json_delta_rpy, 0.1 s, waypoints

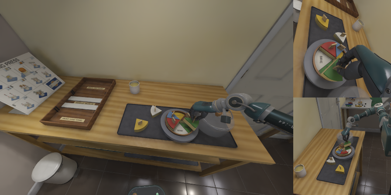R 429 -310 1109, -2 1 -100, 67 74 -1, 1, tips 15 38 124, 25 53 126, 6 55 125, -11 43 56, -22 42 51. Base. Camera 133 -12 1598, 70 -4 -71, -7 -100 0

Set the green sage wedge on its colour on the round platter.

{"arm": {"position": {"x": 0.5, "y": 1.3, "z": -8.1}, "rotation": {"roll": -0.2, "pitch": -0.5, "yaw": -2.7}, "grip": 0.00, "thumb": {"thumb_x": 1.8, "thumb_y": 15.0, "thumb_z": -5.5}, "index": {"index_x": -2.9, "index_y": -8.3, "index_z": -3.5}, "middle": {"middle_x": -0.4, "middle_y": -6.0, "middle_z": -3.3}, "ring": {"ring_x": 0.2, "ring_y": -0.1, "ring_z": 0.0}, "little": {"little_x": 0.8, "little_y": -1.1, "little_z": 1.4}}, "base": {"forward": 0.3, "left": 0.7, "turn_left": 0.0}}
